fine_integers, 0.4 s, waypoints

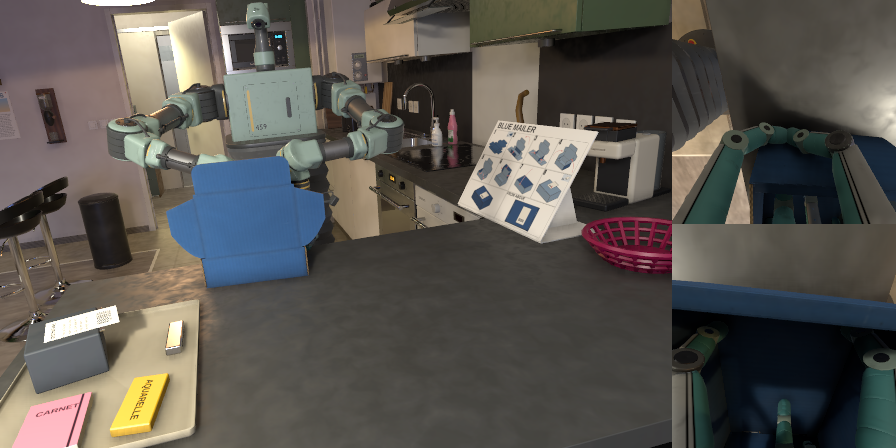R 502 -167 16, 0 0 -100, -86 51 0, 136, tips 0 -76 147, 67 39 147, -65 38 147. L 465 7 26, 0 0 -100, 87 50 0, 3, tips 0 8 142, 7 1 140, -12 -7 143. Base. Camera 1639 -141 451, -94 19 -30, 22 97 -9
50155,-16684,1572,-15602,27239,26,13632,0,-7611,14675,6667,3861,14651,-6500,3806,14666,46476,749,2605,15741,27159,-9,322,0,849,14170,651,56,13977,-1173,-727,14274,0,0,0

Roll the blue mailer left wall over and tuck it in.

49956,-16649,973,-15697,27150,8,13170,0,-7614,14670,6177,3361,14850,-6500,3706,14666,46429,707,2673,15763,27125,-18,1847,-100,-1051,12969,-1750,965,12100,1926,872,11774,2469,-1795,592
